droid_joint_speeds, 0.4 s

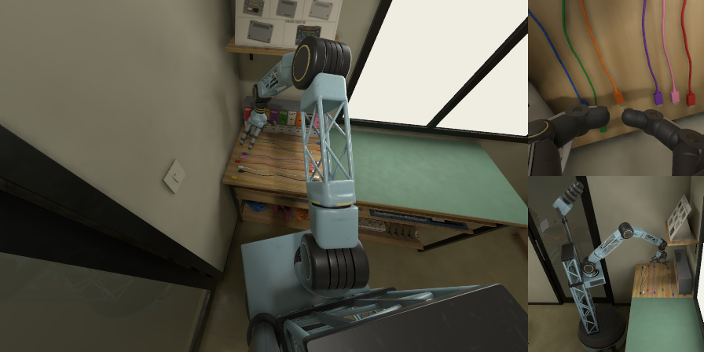R joints 9 50 18 83 -8 47 -130, 840 58 873, 2 13 -99, -74 67 7, 13, tips 0 -20 158, 30 125 157, 0 17 160, -30 125 157. Torso joints 483. Base. Camera 11 188 1624, 56 -12 -82, -21 -98 0

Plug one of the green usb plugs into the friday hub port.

[-0.10, -0.01, -0.13, -0.06, 0.11, -0.04, -0.18, 0.91, 0.000, 0.000, 0.000, 0.000, 0.000, 0.000, 0.000, 0.000, 0.000, 0.000, 0.000, 0.000, 0.000, 0.000, 0.000, 0.000]
